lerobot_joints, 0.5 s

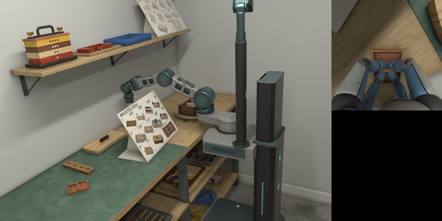R joints 7 -17 55 55 0 70 4, 734 66 22, 0 0 -100, 99 10 0, 12, tips 0 -15 157, 15 0 156, 0 16 156, -16 0 157. Torso joints 579. Base. Camera -528 1539 817, 52 -78 -35, -85 -52 -9
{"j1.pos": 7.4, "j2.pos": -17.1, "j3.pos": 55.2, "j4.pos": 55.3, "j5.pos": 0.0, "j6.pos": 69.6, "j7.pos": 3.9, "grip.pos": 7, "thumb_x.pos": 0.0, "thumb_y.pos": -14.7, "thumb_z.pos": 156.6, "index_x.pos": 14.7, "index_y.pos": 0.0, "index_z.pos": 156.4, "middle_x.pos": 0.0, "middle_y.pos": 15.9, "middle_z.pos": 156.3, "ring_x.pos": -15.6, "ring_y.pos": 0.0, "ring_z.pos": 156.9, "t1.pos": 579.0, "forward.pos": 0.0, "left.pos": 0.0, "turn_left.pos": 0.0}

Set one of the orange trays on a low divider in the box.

{"j1.pos": 9.0, "j2.pos": -17.0, "j3.pos": 45.6, "j4.pos": 56.9, "j5.pos": 0.1, "j6.pos": 77.2, "j7.pos": 0.2, "grip.pos": 0, "thumb_x.pos": 0.0, "thumb_y.pos": -4.5, "thumb_z.pos": 151.0, "index_x.pos": -1.9, "index_y.pos": 0.0, "index_z.pos": 147.4, "middle_x.pos": 0.0, "middle_y.pos": -0.1, "middle_z.pos": 147.5, "ring_x.pos": 2.3, "ring_y.pos": 0.0, "ring_z.pos": 147.6, "t1.pos": 579.0, "forward.pos": 0.0, "left.pos": 0.0, "turn_left.pos": 0.0}
